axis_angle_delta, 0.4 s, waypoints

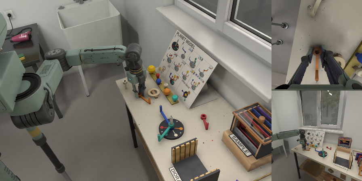R 616 269 22, 0 0 -100, 88 48 0, 23. Base. Camera 523 -578 801, 7 75 -66, 98 -19 -11

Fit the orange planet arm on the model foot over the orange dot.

position: 0.0 -0.1 1.0; rotation: 0.21 -0.11 -0.97 0.4; gripper: 1.4
base: 0.0 0.0 0.0
